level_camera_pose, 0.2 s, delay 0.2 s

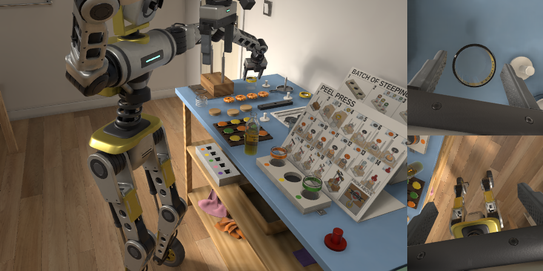R 37 253 874, 0 100 0, -48 0 -87, 110. L 263 650 1790, -9 91 40, 98 0 22, 75. Base. Camera 716, 0 49 87, 100 0 0
R509563469500600500452500413110 L566662697491591540598500522075 B500500500

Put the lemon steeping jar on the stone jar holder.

L566668698491591540598500522075
